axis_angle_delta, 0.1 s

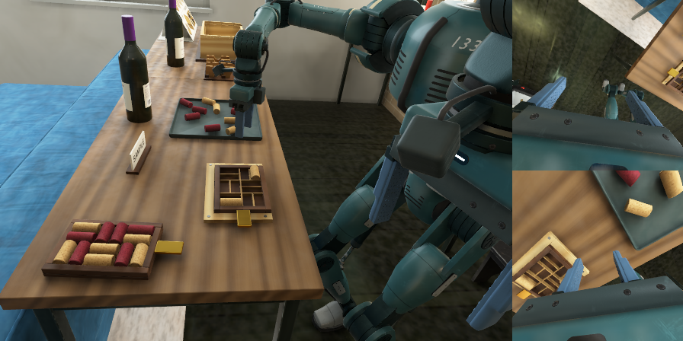R 405 -249 900, 1 1 -100, -64 -77 -1, 55. L 467 361 1087, 0 0 -100, 0 -100 0, 110. Base. Camera 698 490 1302, -35 -75 -56, -93 37 8

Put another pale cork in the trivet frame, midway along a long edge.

right position: -0.4 -4.6 -0.8; rotation: 0.00 0.00 -1.00 9.0
left position: 0.0 0.0 0.0
